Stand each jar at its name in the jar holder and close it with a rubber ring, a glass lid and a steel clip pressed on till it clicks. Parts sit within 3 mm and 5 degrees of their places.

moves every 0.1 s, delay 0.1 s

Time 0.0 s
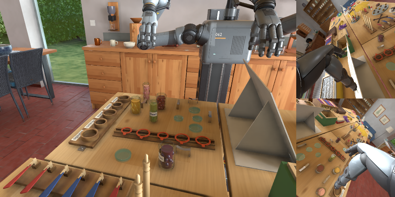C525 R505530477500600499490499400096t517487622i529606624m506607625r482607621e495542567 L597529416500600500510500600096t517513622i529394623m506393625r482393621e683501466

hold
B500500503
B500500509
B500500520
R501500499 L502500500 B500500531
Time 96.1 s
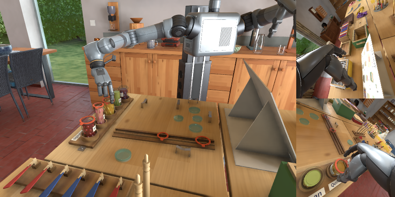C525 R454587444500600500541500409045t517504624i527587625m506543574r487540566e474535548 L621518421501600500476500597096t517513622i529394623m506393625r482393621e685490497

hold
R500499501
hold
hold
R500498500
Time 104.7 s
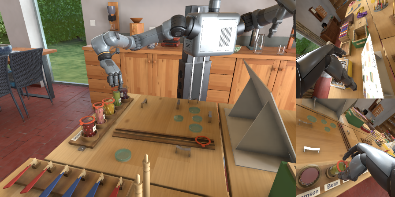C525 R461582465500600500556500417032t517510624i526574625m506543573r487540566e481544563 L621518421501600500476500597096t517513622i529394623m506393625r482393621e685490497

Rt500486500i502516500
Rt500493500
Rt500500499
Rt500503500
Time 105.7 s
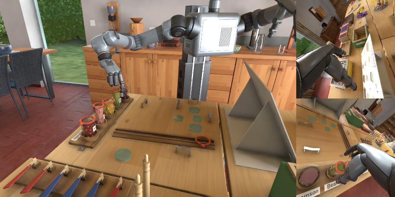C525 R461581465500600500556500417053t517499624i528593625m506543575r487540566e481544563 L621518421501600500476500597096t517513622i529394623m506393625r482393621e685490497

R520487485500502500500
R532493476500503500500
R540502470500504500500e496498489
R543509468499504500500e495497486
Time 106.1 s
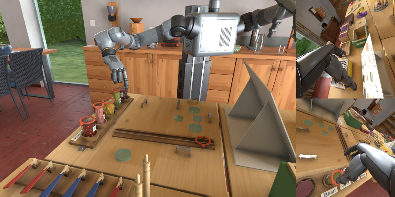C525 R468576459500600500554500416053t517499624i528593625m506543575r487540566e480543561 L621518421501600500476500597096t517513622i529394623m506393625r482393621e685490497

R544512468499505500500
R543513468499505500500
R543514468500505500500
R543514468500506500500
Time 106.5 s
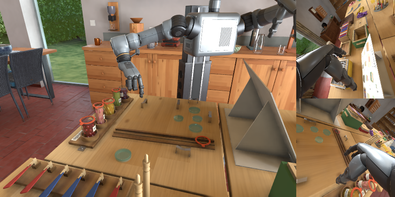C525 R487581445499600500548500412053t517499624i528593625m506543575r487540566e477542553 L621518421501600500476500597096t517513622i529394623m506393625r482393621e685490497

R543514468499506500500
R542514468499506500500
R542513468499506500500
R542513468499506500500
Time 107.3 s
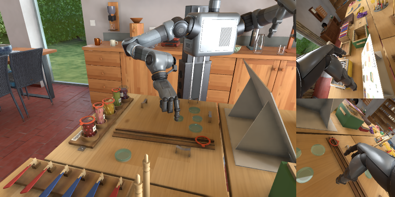C525 R523593416500600500533500405053t517499624i528593625m506543575r487540566e478545521 L621518421501600500476500597096t517513622i529394623m506393625r482393621e685490497

R543514467499505500500
R541513469499504500500
R539513471499503500500
R531513477499503500500
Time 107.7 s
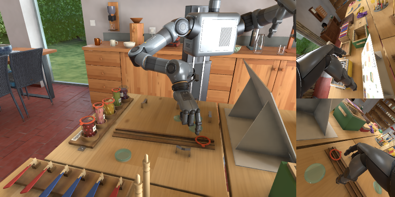C525 R541599402500600500526500403053t517499624i528593625m506543575r487540566e490555504 L621518421501600500476500597096t517513622i529394623m506393625r482393621e685490497

R521511485
R510508493
R503504497
R501501500500500500500
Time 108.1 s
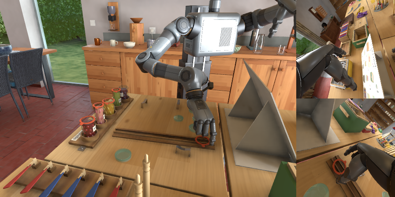C525 R551604395500600500523500403053t517499624i528593625m506543575r487540566e499560496 L621518421501600500475500597096t517513622i529394623m506393625r482393621e685490497

hold
R500500500
hold
hold
hold
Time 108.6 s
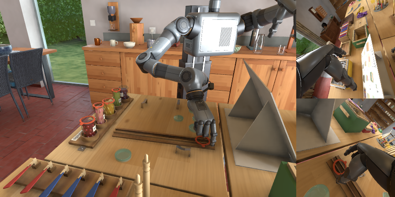C525 R551604394500600500523500403053t517499624i528593625m506543575r487540566e499560496 L621518421501600500476500597096t517513622i529394623m506393625r482393621e685490497

R500505501t500503500i500497500
R500509501
R500510500t500503500i500497500
R500508500t500503500i500497500
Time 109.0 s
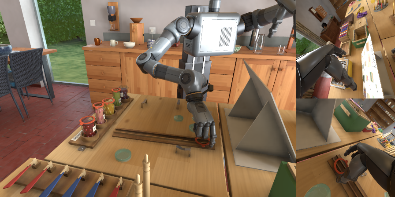C525 R551606395500600500523500403049t517501624i528591625m506543575r487540566e499561496 L621518421501600500476500597096t517513622i529394623m506393625r482393621e685490497

R500505500t500503500i500496500
Rt500503500
Rt500503500i500496500
Rt500503500i500496500
Ri500496500
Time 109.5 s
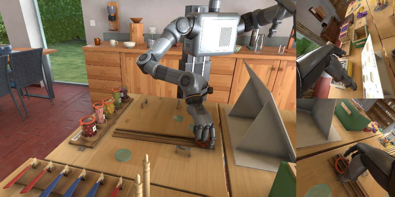C525 R551608395500600500523500403043t517505624i527586625m506543575r487540566e500561497 L621518421501600500476500597096t517513622i529394623m506393625r482393621e685490497

Rt500502500i500496500
Rt500502500i500496500
Ri500496500
Rt500502500i500495500
Rt500502500i500495500
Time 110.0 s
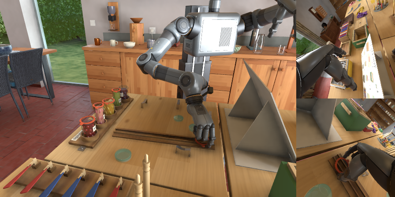C525 R551608395500600500523500403036t517508624i526579625m506543575r487540566e500561497 L621518421501600500476500597096t517513622i529394623m506393625r482393621e685490497

Rt500499500i500499500
R500499501m500500499
R499494501t500501500i500498500r500500499
R498487502m500500498
R491480510500499500500
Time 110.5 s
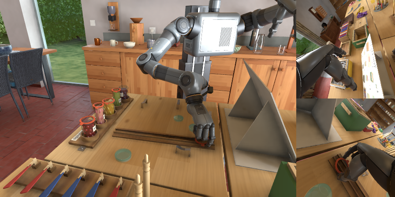C525 R551607395500600500523500403036t517508624i526577625m506543574r487540566e499561497 L621518421501600500476500597096t517513622i529394623m506393625r482393621e685490497

R481477520
R471480530500498500500t500502500
R465485537501497500500i500498500
R463488540501497500500
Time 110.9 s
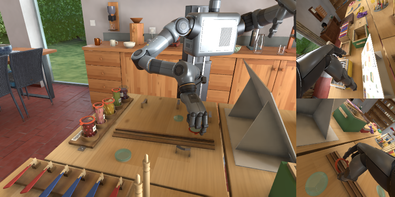C525 R543599403500600499525499403034t517509624i526575625m506543573r487540565e491556504 L621518421500600500476500597096t517513622i529394623m506393625r482393621e685490497

R463490540501497500500t500502500
R463491540501496500500t500503500
R463491540501496500500i500498500
R463492540501496500500i500498499
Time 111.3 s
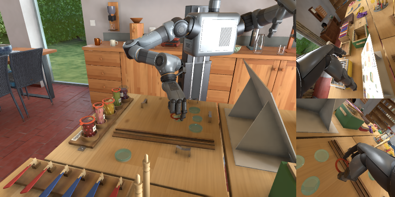C525 R527594420500600499530500404032t517510624i526574625m506543573r487540565e478545523 L621518421500600500476500597096t517513622i529394623m506393625r482393621e685490497

R462492540500496500500i500497499
R462491539500497500500t500502500
R462491539501497500500
R462492540501496500500
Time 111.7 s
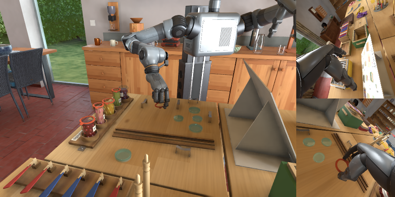C525 R512590437500600499535499406030t517511624i526572625m506543573r487540565e475539546 L621518421501600500476500597096t517513622i529394623m506393625r482393621e685490497

R461491540501496500500e513505546
R461491539500496500500e522523541
R461491539500496500500e528534535
R461492540501497500500e527530528
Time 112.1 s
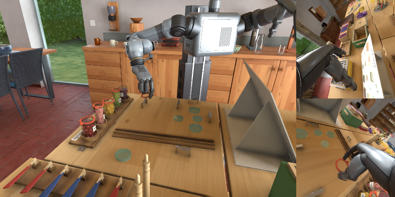C525 R496586455500600499541499409029t517512624i526572625m506543573r487540565e481542565 L621518421500600500476500597096t517513622i529394623m506393625r482393621e685490497

R462492540501497500500e524524520
R461493540501497500500e520516517
R461493539501497500500e518515511
R464497537501497500500e514510509
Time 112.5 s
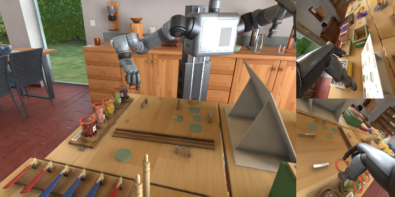C525 R480582472500600499545499411029t517512624i526572625m506543573r487540565e492552576 L621518421501600500476500597096t517513622i529394623m506393625r482393621e685490497

R469502533e509503509
R478507523501499500500
R488509512501499500500
R494506505
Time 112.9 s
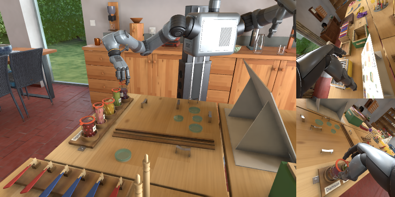C525 R467582486500600499548500412029t517512624i526572625m506543573r487540565e497555580 L621518421501600500476500597096t517513622i529394623m506393625r482393621e685490497

R498503502
hold
hold
hold
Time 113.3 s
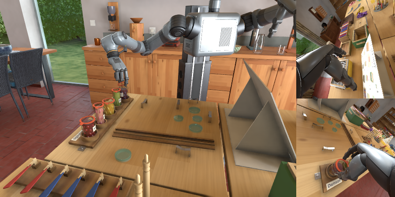C525 R465584487500600500548500412029t517512624i526572625m506543573r487540565e497555580 L621518421501600500476500597096t517513622i529394623m506393625r482393621e685490497

R501503499
R502506498
R502507499
R501506500
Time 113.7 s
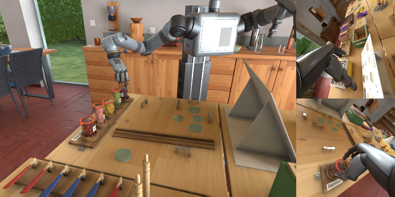C525 R466586487500600500548500412029t517512624i526572625m506543573r487540565e497555580 L621518421501600500476500597096t517513622i529394623m506393625r482393621e685490497

R500503500
R500501500
hold
hold
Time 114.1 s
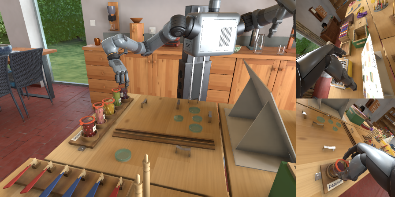C525 R466587487500600500548500412029t517512624i526572625m506543573r487540565e498556580 L621518421501600500476500597096t517513622i529394623m506393625r482393621e685490497

hold
Rt500498500i501504501
Rt500493500i501513501m500500501r500500501
Rt500489500i502518500m500500502
Ri502515500r500500501
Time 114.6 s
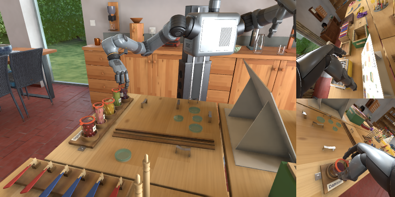C525 R466587487500600500548500412034t517510624i526577626m506543573r487540565e498556580 L621518421501600500476500597096t517513622i529394623m506393625r482393621e685490497

hold
Ri500503500
hold
hold
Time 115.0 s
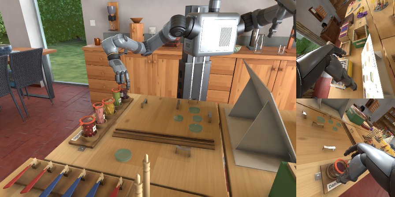C525 R466587487500600500548500412050t517501624i528592625m506543575r487540566e498556580 L621518421501600500476500597096t517513622i529394623m506393625r482393621e685490497

hold
R500499500
hold
R500498500
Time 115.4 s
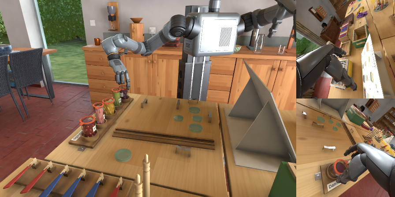C525 R466587487500600500548500412051t517501624i528592625m506543575r487540566e498556580 L621518421501600500476500597096t517513622i529394623m506393625r482393621e685490497

R500493500
R503487499500499500500
R514485494500495500500
R527487487500490500500
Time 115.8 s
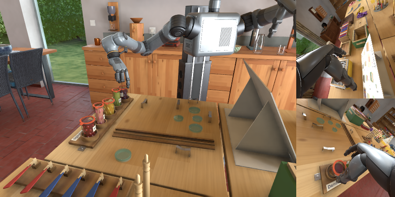C525 R466584487500600500549500413051t517501624i528592625m506543575r487540566e497555580 L621518421501600500476500597096t517513622i529394623m506393625r482393621e685490497

R539495481500486500500
R545504478500484500500
R545508478500483500500
R545510480500482499500
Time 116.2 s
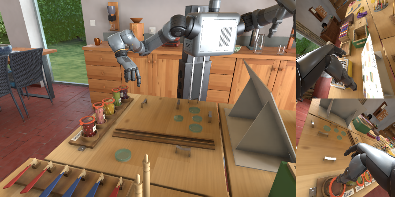C525 R481582479499600500564501423051t517501624i528592625m506543575r487540566e494555575 L621518421501600500476500597096t517513622i529394623m506393625r482393621e685490497

R543510482500481499500
R542509484499481500500
R541509486499482500500
R541509488500482499500
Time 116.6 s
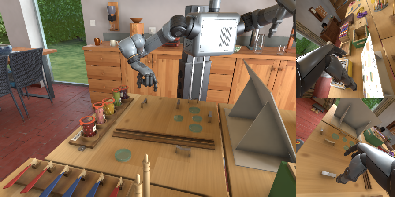C525 R500586470499600500583501444051t517501624i528592625m506543575r487540566e490557567 L621518421501600500476500597096t517513622i529394623m506393625r482393621e685490497

R540509489500482499500
R540509490500482500500
R541509491499482500500
R543509492499481500500
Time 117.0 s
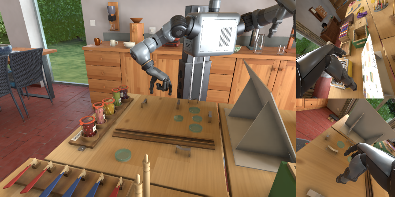C525 R518590465499600500595501469051t517501624i528592625m506543575r487540566e486557556 L621518421501600500476500597096t517513622i529394623m506393625r482393621e685490497

R544510494500482500500
R545510495500482499500
R548511495500482499500
R549512496500483500500
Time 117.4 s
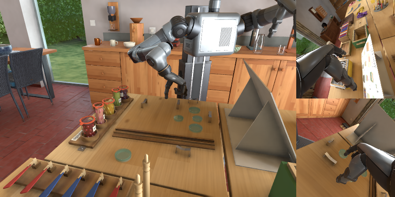C525 R537595462499600500600501496051t517501624i528592625m506543575r487540566e484558541 L621518421501600500476500597096t517513622i529394623m506393625r482393621e685490497

R545514497500485500500
R538516497500488499500
R526516498499492499500
R514513500499495499500
